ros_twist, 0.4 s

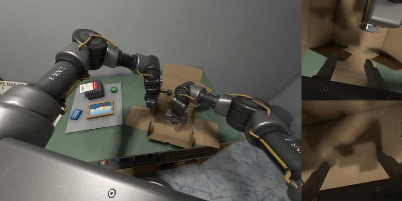R 508 -22 816, 1 0 -100, 2 -100 0, 104. L 528 109 903, -4 -7 -100, -100 0 4, 57. Base. Head 15 52. Camera 117 19 1515, 60 16 -79, 26 -97 0

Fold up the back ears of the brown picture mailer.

right_twist: {linear: {x: -0.017, y: -0.022, z: 0.149}, angular: {x: 0.15, y: -0.02, z: 0.69}}
right_gripper: {position: 0.036}
left_twist: {linear: {x: 0.000, y: 0.000, z: 0.000}, angular: {x: 0.00, y: 0.00, z: 0.00}}
left_gripper: {position: 0.058}
cmd_vel: {linear: {x: 0.000, y: 0.000}, angular: {z: 0.000}}
head: {pan: 0.00, tilt: 0.00}
